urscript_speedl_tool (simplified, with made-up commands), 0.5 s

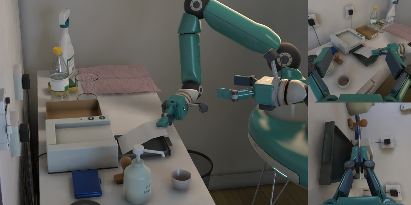R 51 731 1369, -45 13 -88, -20 -98 -4, 0. L 203 507 1172, -85 15 51, 51 2 86, 96. Camera 804, 2 43 90, 100 -4 0

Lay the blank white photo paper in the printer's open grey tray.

right: speedl(in_tool([-0.023, -0.045, 0.020, 0.32, 0.00, 0.38]), a=5)
right: rq_move(215)
left: speedl(in_tool([0.000, 0.000, 0.000, 0.00, 0.00, 0.00]), a=5)
left: rq_move(0)
